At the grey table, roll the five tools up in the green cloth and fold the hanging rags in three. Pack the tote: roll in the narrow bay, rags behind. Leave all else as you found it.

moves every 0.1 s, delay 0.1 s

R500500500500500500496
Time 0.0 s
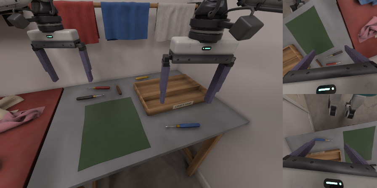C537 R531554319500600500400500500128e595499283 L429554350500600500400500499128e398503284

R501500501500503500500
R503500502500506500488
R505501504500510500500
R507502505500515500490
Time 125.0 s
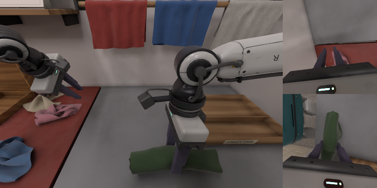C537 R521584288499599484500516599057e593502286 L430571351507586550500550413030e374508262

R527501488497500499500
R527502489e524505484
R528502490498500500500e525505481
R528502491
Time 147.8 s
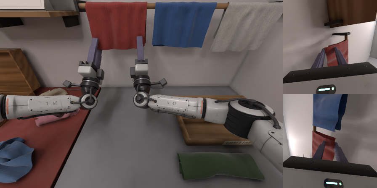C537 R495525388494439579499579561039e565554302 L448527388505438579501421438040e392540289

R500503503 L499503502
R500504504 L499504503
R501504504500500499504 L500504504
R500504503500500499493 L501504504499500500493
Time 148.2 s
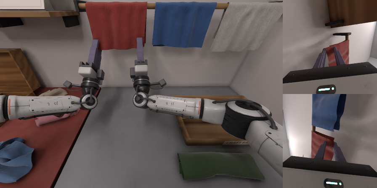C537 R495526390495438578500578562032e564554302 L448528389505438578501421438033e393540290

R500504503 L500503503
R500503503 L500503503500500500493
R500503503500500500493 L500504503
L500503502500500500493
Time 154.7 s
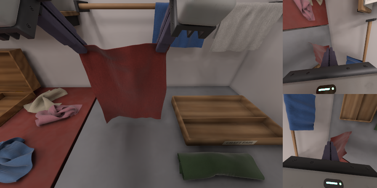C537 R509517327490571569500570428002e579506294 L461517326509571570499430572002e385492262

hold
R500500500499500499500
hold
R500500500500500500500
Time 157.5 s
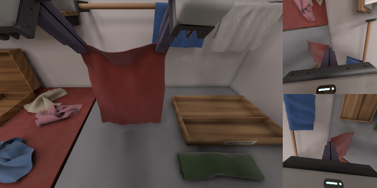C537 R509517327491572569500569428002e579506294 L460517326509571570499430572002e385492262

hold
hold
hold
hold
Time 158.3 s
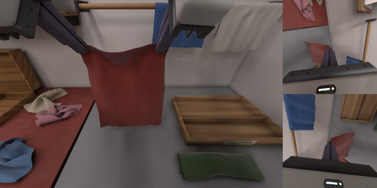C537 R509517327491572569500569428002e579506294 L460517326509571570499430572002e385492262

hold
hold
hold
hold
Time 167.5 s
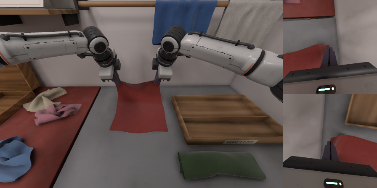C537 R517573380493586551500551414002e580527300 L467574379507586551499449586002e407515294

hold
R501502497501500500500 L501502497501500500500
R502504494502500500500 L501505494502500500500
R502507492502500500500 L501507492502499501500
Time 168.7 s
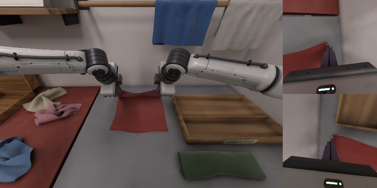C537 R519582369494579562500562421002e591532296 L469582369505579561499439579002e401515291

R501509489503500500500 L501509490504500500500
R501509490503500500500 L501509490503500500500
R501509490503500500500 L501510490503500500500
R501509490504500500500 L501510490503500500500
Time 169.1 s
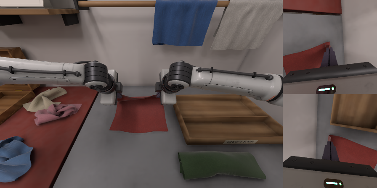C537 R519586365494576565500565424002e594534295 L470586365505576565500435576002e400516291

R501510490504500500500 L501509490504500500500
R501510490504500500500 L501509490504500500500
R501510491503500500500e505503498 L501510490504500500500
R501511491503500500500 L501510491503500500500
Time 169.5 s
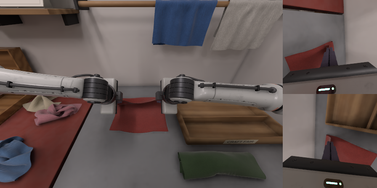C537 R520591360494571570500570429002e597537293 L470590360505571570499430571002e398520291

R500511491503500500500 L501511491503500500500
R500511493502500500500 L500511493
R500509495502500500500 L500509495502500500500
R500508496 L500508496
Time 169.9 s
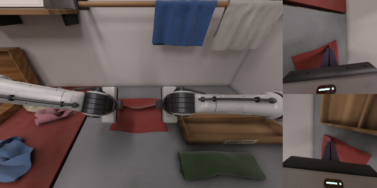C537 R520595358494569572500572431002e597540293 L470595357505569572499428569002e398522291

R500506497 L500506497
hold
L499502500e501497500
L500501500
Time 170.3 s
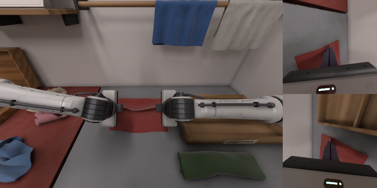C537 R520597356494568573500573432002e597541293 L470597356505569573499427569002e398524292

hold
R500500500
R500500500501500500510 L500499500501500500510
R500499501501500499500 L500498502
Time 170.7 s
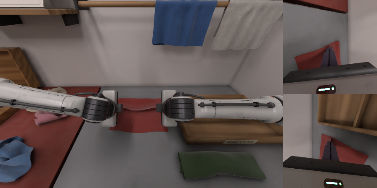C537 R520597357494568573500573432002e598542293 L470597356505568573499427568002e399523292

R500498502 L500497503
R500498502
hold
hold
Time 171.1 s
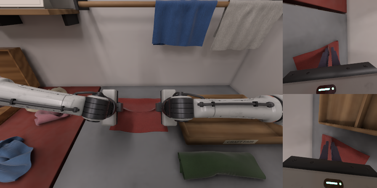C537 R520596357494568573501573432012e597541293 L470596357505568573499427568012e399523292

R500499499 L500499499
R501496493499500500500 L500496493499500501500
R501493486497500500504 L499493486498500501504
R501490478494500500500 L498491477494500500500
R501489473490500499510 L498490472490500500510
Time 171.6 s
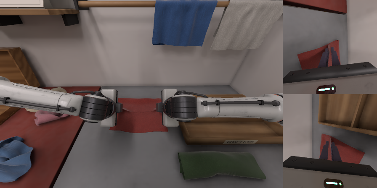C537 R521593351494571570501570429016e598539292 L470593351505571570500430571012e397520290

R501491474486501499500 L499491474486499501500
R500494478483501499504 L499493478483499501514
R499496482481501499500 L500495482481499501500e503486497
R499497484481501499500e492488504 L500497484481499501500e505489499
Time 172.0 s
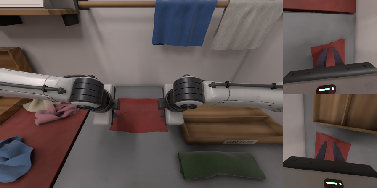C537 R521590342496584554501554416026e598535293 L469590342503584554500446584026e396516288

R500499484482500499500 L500499485482499501500
R500501484482500498500 L499501485482499501500
R500505484482501498500 L499506486481500501500
R501510485482501499500 L498511487482500501500
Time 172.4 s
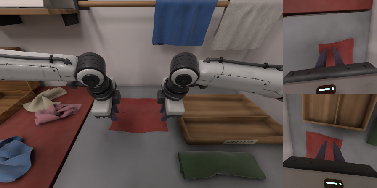C537 R521590335498596529501529404026e594531294 L469590335501596529499471596026e399513289

R502515487484500499500 L498514488484500501500
R501516489486500499500 L497515490486500501500
R501514491489500499500 L497514493489499501500
R501510494492500499500 L498511496492499501500
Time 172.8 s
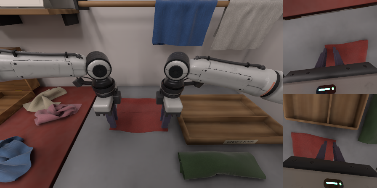C537 R521596330500600506501506400026e591534296 L468596330500600506500494600026e402517292

R500505497496500500500 L499506498496500500500
hold
R500500500
hold
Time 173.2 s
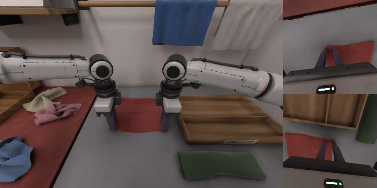C537 R521598328500600500501500400026e589536297 L468598329500600500499500600026e403519293

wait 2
R500501500 L500502500
R501504500 L500505500
R501505500 L500507500
R500503500 L500508500
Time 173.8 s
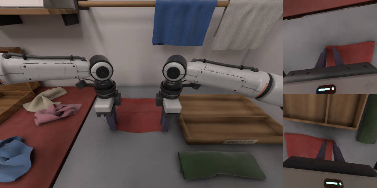C537 R521599328500600501501501400026e590536297 L468599329500600501499499600026e403520293

R500503500 L500507500
R500504500 L500508500
R500504501 L500507500
L500506500
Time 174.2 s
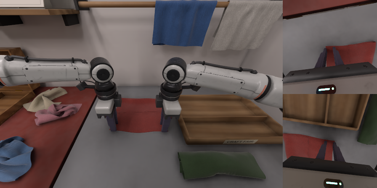C536 R521600329500600501501501400026e590537297 L468600330500600501499499600026e403521294

L500504500
R500503500
R500503501500500500497 L500504500500500501497
R500502502 L500503501
R500502503500500500504 L500503502500500500493
R500503503 L500503503
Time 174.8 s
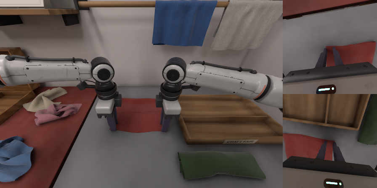C536 R521600329500600501501501400026e589537297 L468600330499600501499499600023e403520294

R500503503500500499495 L500504503500500500496
R500502503 L500503503
R500502503500500500495 L499504503500500500496
R500502503 L499504503
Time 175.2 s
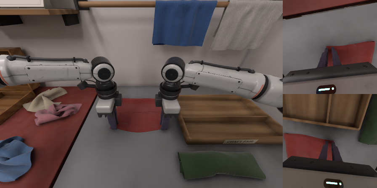C536 R521600330501600501501501400016e589537298 L468600331500600501499499600015e404521294

R500502503500500500497 L499504503500500500497
R500502503 L500504504
R500503503500500500497 L500504503500500500497
R500502503 L499504503
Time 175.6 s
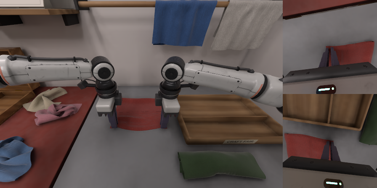C536 R521600331500600501501501400007e588537298 L468600332500600501500499600009e404521294

L499504503500500501497
hold
R500503501
hold
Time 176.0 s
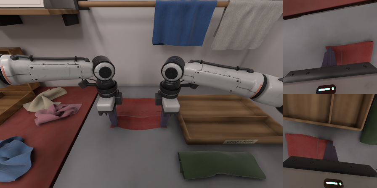C536 R521600331500600501501501400000e588537298 L468600333500600501500499600000e404521295

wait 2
R500500501 L499502501
R500497501 L499499500500499500510
R500495500 L500497499500499500507
R499494499500501500530 L500496498500500499530
R499498499501501500500 L500499498501500499500
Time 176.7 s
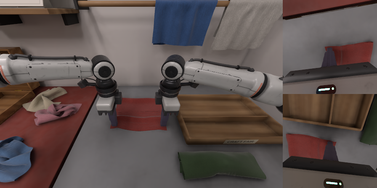C537 R521599331500600501501501400000e588536298 L468599332500600500499500600003e404521294

R500502500 L500502497502500500500
R500503500501500500500
hold
L500501500
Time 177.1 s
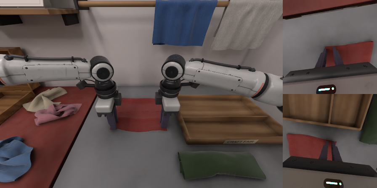C537 R521599331500600502500502400030e588536298 L468599331500600502499498600030e403520294

hold
hold
hold
R500500499499500500505 L500500501499500500505
R501500499499500500509 L500499501499500500509
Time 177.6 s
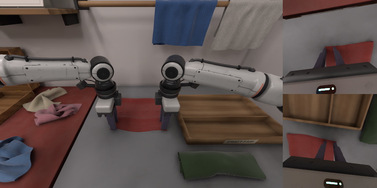C537 R521599331500600502500502400030e588536298 L468599331500600502499498600030e403520294

R500500499498499501500 L500499501498500500500
R500500499 L500499501
R500501500499500500500
hold
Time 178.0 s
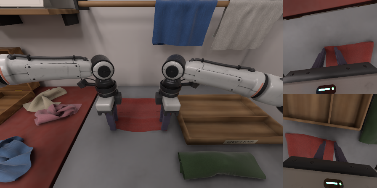C537 R521599331499600500501500400039e588537297 L468599332500600500499500600039e404521294

R500500500
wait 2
R500501500 L500501501
R500504500 L500504501
R500506500 L500507500
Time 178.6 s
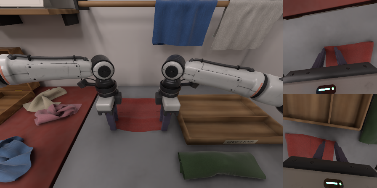C537 R521599331500600499501499400039e588537298 L468599332500600500499500600039e404521294

R500505500 L500507500
L500507500
L500506499
R500503500 L500505499
hold
R500503500500500500496 L500504500499501500496
